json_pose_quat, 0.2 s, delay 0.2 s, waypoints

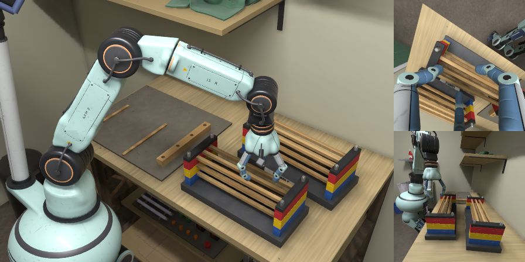R 299 -432 230, 4 -4 -100, -4 100 -4, 70, tips 0 -43 147, 37 22 147, -37 21 146. Base. Camera -426 -884 1033, 57 55 -61, 67 -74 -4
{"arm": {"position": [0.299, -0.432, 0.230], "rotation": [0.018, -0.021, 0.999, -0.019], "gripper": 0.070, "thumb": [0.000, -0.043, 0.147], "index": [0.037, 0.022, 0.147], "middle": [-0.037, 0.021, 0.146]}, "base": [0.000, 0.000, 0.000]}

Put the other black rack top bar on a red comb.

{"arm": {"position": [0.245, -0.363, 0.248], "rotation": [0.012, -0.020, 1.000, -0.018], "thumb": [0.000, -0.044, 0.147], "middle": [-0.036, 0.021, 0.146]}}
